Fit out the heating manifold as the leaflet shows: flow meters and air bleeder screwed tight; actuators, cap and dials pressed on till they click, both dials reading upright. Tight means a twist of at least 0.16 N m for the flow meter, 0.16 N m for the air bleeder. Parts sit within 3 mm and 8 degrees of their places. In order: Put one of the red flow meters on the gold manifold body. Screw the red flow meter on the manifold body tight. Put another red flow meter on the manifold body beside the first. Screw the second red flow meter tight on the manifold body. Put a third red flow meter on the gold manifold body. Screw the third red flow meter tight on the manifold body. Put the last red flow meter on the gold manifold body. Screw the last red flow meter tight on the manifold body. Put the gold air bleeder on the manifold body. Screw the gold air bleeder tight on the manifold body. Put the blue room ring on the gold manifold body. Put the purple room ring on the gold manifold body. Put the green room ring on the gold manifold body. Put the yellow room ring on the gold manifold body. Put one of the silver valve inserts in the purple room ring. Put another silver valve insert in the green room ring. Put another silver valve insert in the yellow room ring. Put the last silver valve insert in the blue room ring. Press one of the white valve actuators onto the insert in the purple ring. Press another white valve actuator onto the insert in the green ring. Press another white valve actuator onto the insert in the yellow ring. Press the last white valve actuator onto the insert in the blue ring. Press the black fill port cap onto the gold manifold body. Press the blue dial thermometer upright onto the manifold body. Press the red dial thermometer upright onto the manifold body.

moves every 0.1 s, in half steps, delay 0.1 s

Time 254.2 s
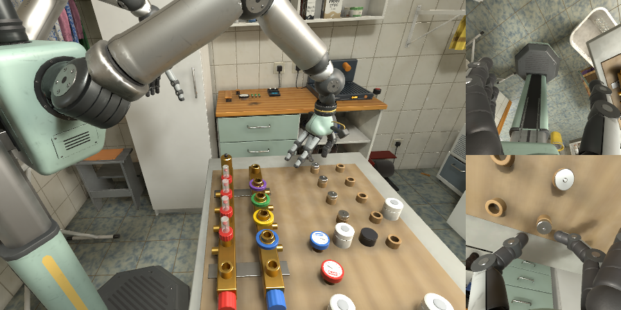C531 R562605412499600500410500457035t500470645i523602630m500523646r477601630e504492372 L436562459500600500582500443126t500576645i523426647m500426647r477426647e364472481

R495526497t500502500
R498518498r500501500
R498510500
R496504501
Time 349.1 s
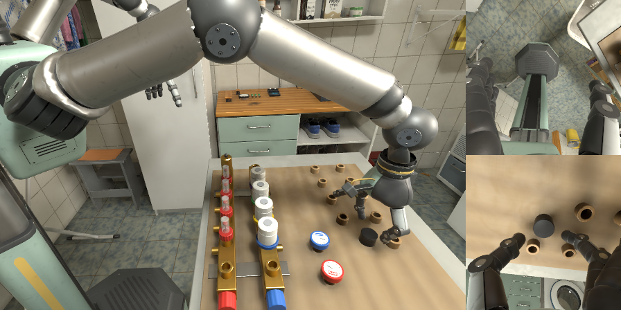C531 R571606341500600500475500597050t500465644i523602629m500533646r477602629e494504338 L439562446500600500571500430126t500576645i523426647m500426647r477426647e372472480

R496510500
R496522500t500506499i500498502m500490498r500499502
R496524500t500501500i500501500m500499500r500501500
R496522500t500503500i500500501m500496500r500500501
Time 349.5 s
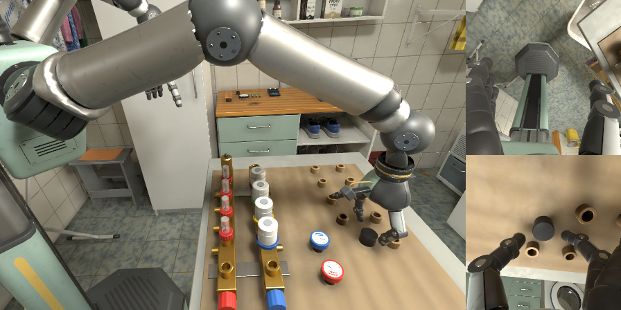C531 R571609341500600500475500597047t500466644i523602629m500531646r477603629e495505338 L439562446500600500571500430126t500576645i523426647m500426647r477426647e372472480

R496516502t500500501i500500499m500502501
R497510499
R497504499i500501499
Rm500501500r500501499
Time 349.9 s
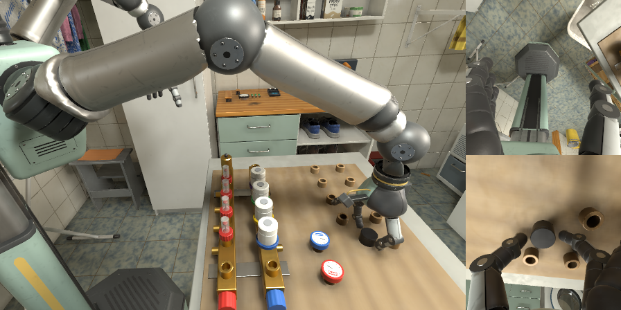C531 R571613341500600500475500597044t500468645i523601630m500529646r477602630e496508338 L439562446500600500571500430126t500576645i523426647m500426647r477426647e372472480

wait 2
Rr500502498
Rt500502500m500499500
Rt500505500m500495500
Rt500509500m500492500
Rr500502498
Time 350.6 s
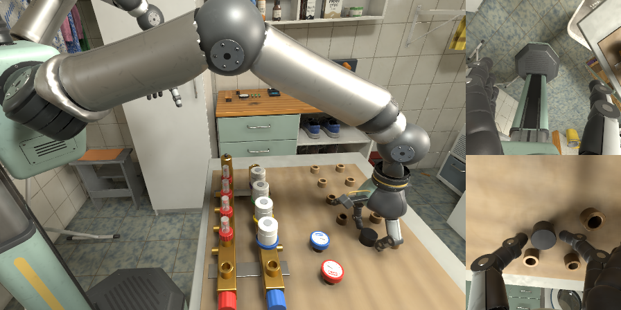C531 R571614341500600500475500597042t500469645i523603629m500529646r477601631e496508338 L439562446500600500571500430126t500576645i523426647m500426647r477426647e372472480

Rt500508498i500498502m500489497r500501499
Rt500517494i500495504m500475490r500498502
Rt500526489i500494505m500462481r500495504
Rt500527488i500494505m500461480r500493505
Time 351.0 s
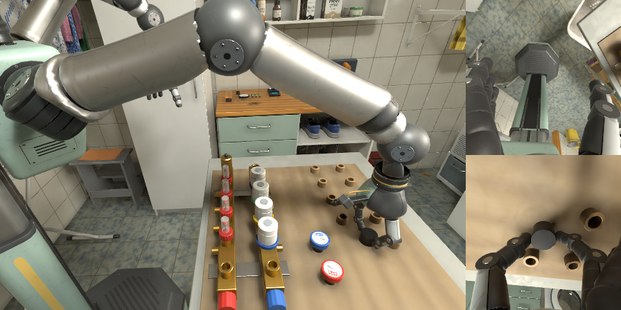C531 R571614341500600500475500597028t500476644i523600632m500522646r477599632e496508338 L439562446500600500571500430126t500576645i523426647m500426647r477426647e372472480

R496496500t500527488i500494505m500461480r500493505
R496492500i500493505r500493505
R496488500i500493505r500493504
R496482500i500493504r500493504
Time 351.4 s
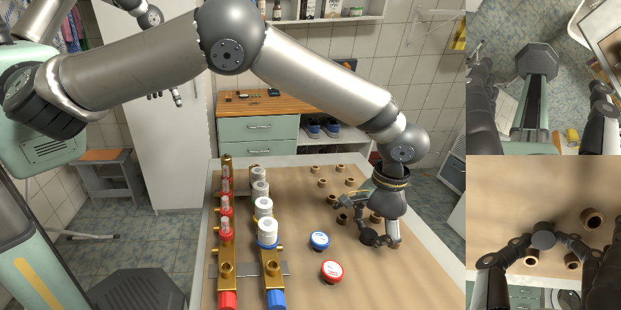C531 R571613341500600500475500597027t500477644i523593637m500522646r477592638e496508338 L439562446500600500571500430126t500576645i523426647m500426647r477426647e372472480

R494474502500502500500i500493504r500494504
R480454515500514500500i500493504r500493504
R463436531500526500500i500493504r500495503
R446432547500534500500i500494503r500498501
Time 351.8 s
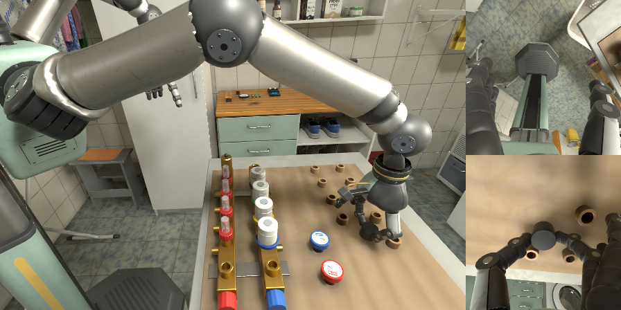C531 R570608342500600500479500598027t500477644i523585642m500522646r477584643e494504337 L439562446500600500571500430126t500576645i523426647m500426647r477426647e372472480

R433438557501540502500r500499500
R427448564501542502500
R425456565501540502500i500498501r500499500
R424462567501538502500r500497501e477468486
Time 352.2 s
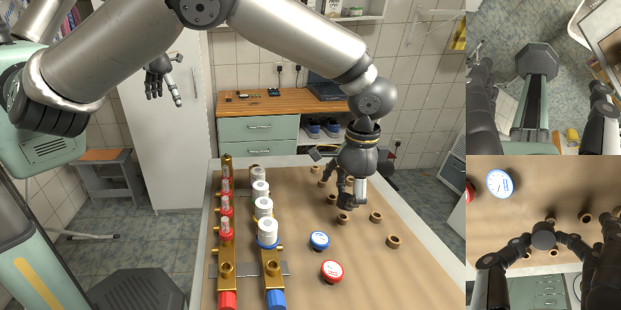C531 R557595354501600500508500600027t500477644i523579645m500522646r477580644e487492331 L439562446500600500571500430126t500576645i523426647m500426647r477426647e372472480

R422464568501538502500
R422468568501538502500
R420472571501540502500
R420476571500540500500
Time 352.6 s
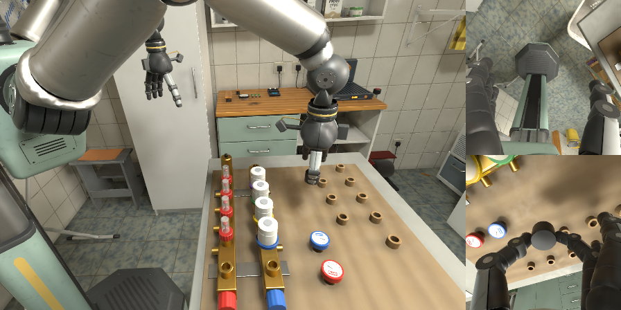C531 R541587369501600500536500593027t500477644i523578645m500522646r477578645e482486327 L439562446500600500571500430126t500576645i523426647m500426647r477426647e372472480

R420482571500540500500
R419490569501540502500
R419498570501542502500
R429514563501540502500
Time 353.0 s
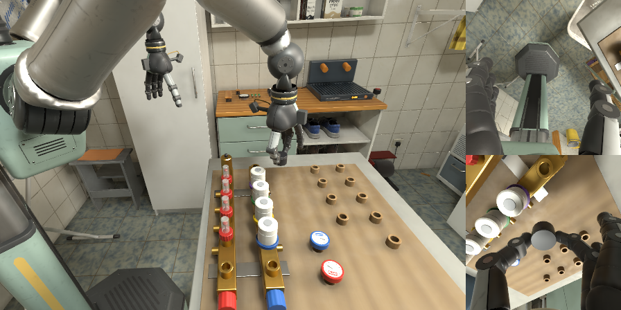C531 R524584384501600499562500578027t500477644i523578645m500522646r477578645e481484327 L439562446500600500571500430126t500576645i523426647m500426647r477426647e372472480

R438528555501536502500
R458538535501524502500
R479536518
R491522504
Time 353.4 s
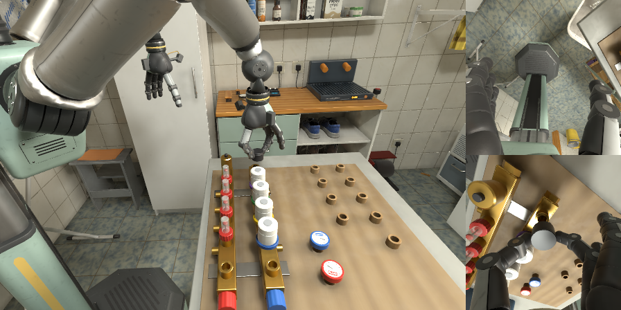C531 R512590396500600499580500561027t500477644i523578645m500522646r477578645e484486333 L439562446500600500571500430126t500576645i523426647m500426647r477426647e372472480

R494506501
R496498500502500499500
hold
hold
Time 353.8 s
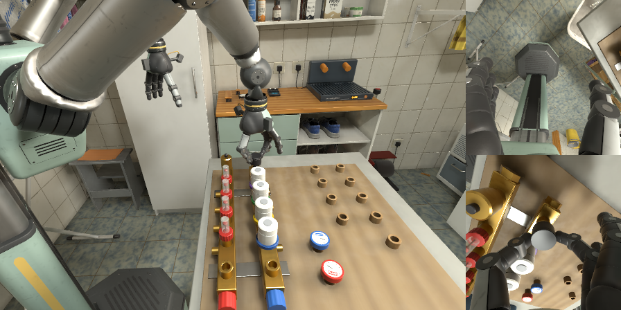C531 R511593397500600500580500560027t500477644i523578645m500522646r477578645e485487334 L439562446500600500571500430126t500576645i523426647m500426647r477426647e372472480

R497502499
R497506499
R497510497
R495508498
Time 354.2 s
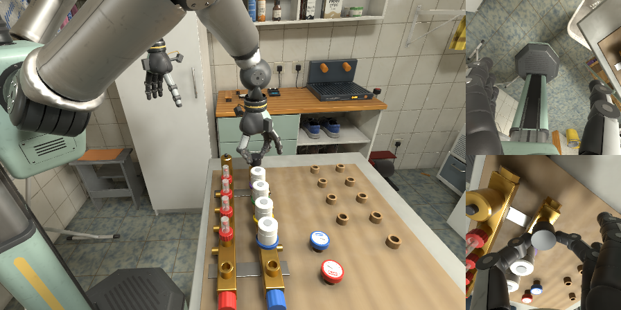C531 R511594397500600500580500560027t500477644i523578645m500522646r477578645e485488333 L439562446500600500571500430126t500576645i523426647m500426647r477426647e372472480

R496508500
R498508501
R498508501
R498506501
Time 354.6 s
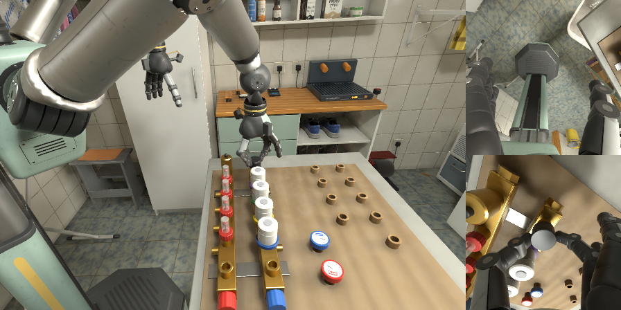C531 R511596396500600500580500560027t500477644i523578645m500522646r477578645e486489334 L439562446500600500571500430126t500576645i523426647m500426647r477426647e372472480

R497506499
R496508500
R496508500
R497508499
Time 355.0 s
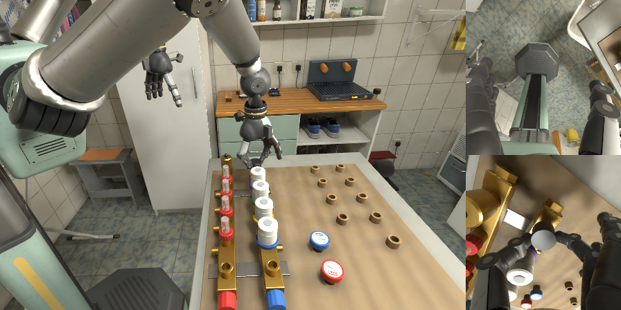C531 R511598396500600500580500560027t500477644i523578645m500522646r477578645e487490334 L439562446500600500571500430126t500576645i523426647m500426647r477426647e372472480

R497508499
R497508499
R496506500
R496504500
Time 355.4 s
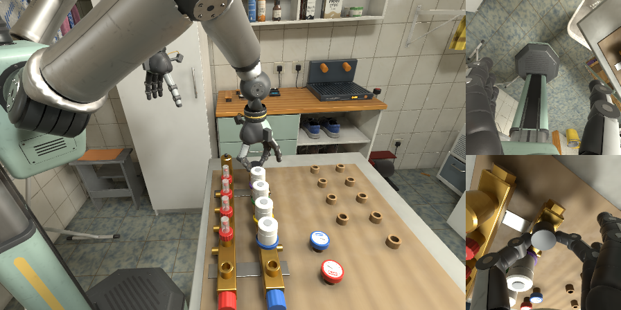C531 R511601396500600500580500560027t500477644i523578645m500522645r477578645e487491335 L439562446500600500571500430126t500576645i523426647m500426647r477426647e372472480

R497498499
hold
hold
hold
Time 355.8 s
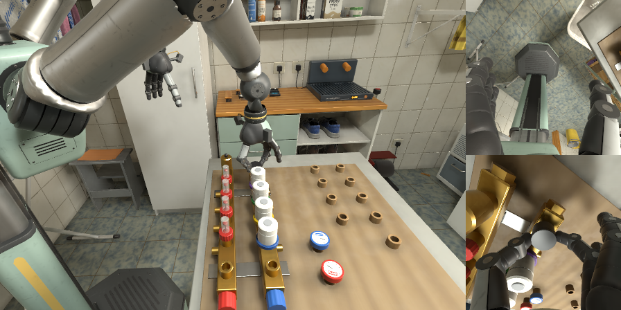C531 R511601396500600500580500560027t500477644i523578645m500522646r477578645e487491335 L439562446500600500571500430126t500576645i523426647m500426647r477426647e372472480

hold
hold
R496504502
R496512502
R497516499
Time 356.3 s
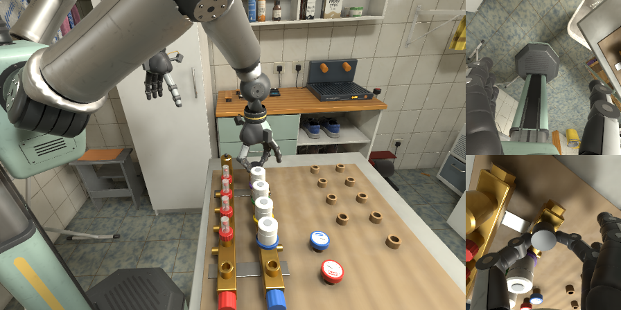C531 R511601396500600500580500560027t500477644i523578645m500522645r477578645e487491335 L439562446500600500571500430126t500576645i523426647m500426647r477426647e372472480

R497520499
R497524499
R497524499
hold
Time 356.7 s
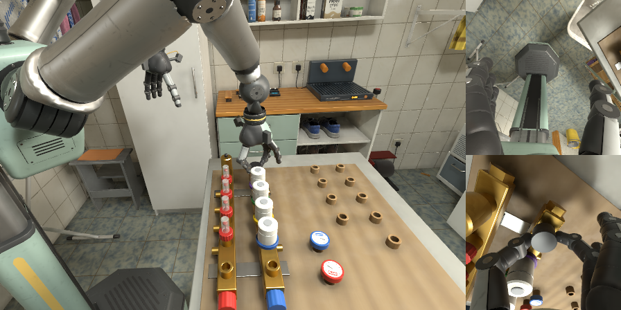C531 R510602396501600500580499560027t500477644i523578645m500522645r477578645e488491335 L438562446500600500571500430126t500576645i523426647m500426647r477426647e372472480

R497516499
R497506499
R497498499
R497496499
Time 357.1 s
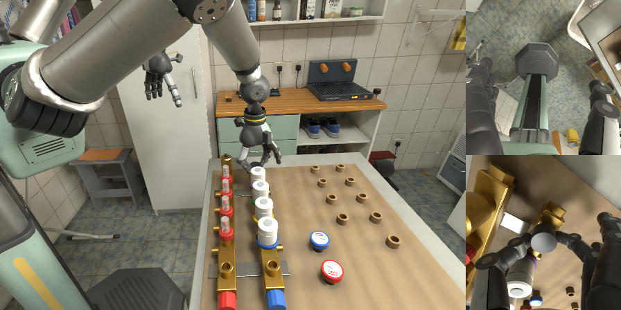C531 R511602397500600500580500560027t500477644i523578645m500522645r477578645e488492335 L439562446500600500571500430126t500576645i523426647m500426647r477426647e372472480

R497494499
hold
hold
hold
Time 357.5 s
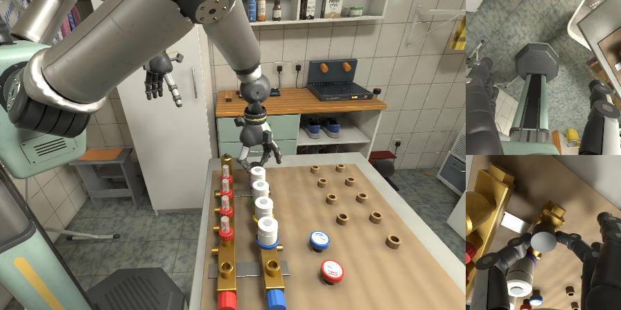C531 R511602397500600500580500560027t500477644i523578645m500522645r477578645e488491335 L439562446500600500571500430126t500576645i523426647m500426647r477426647e372472480

R497492499
hold
R497492499
hold
hold
R496496500
hold
hold
R497496499
R496498500
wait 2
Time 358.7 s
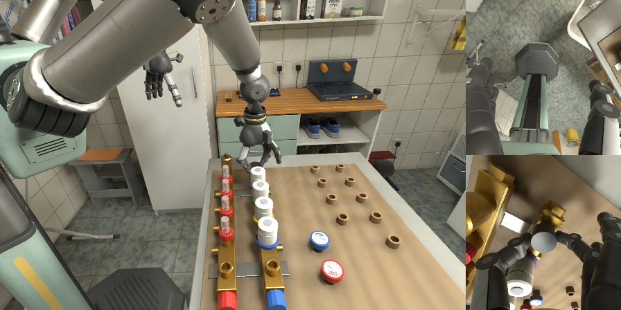C531 R511602397500600500580500560027t500477644i523578645m500522646r477578645e488491335 L439562446500600500571500430126t500576645i523426647m500426647r477426647e372472480

R497496499500500500500
Rt500519493m500471488
R497494499t500506499m500491498
R497492499t500499500m500500501
R497492499m500501500
Rt500500499
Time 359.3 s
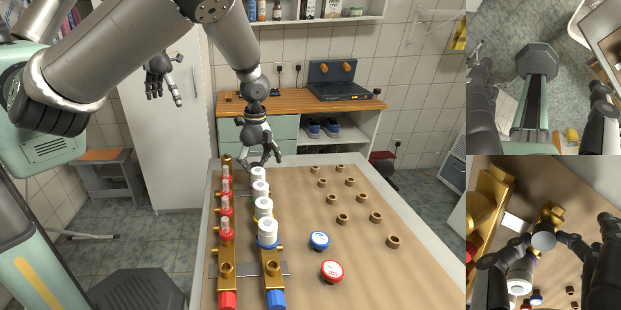C531 R511601396501600500580500560031t500475645i523578645m500524647r477578645e488491335 L439562446500600500571500430126t500576645i523426647m500426647r477426647e372472480

Rt500500499m500500499
Rt500497499m500502499
Rt500492500i500509495m500507499r500509495
Rt500490501i500514492m500509500r500514492
Ri500517490r500514492
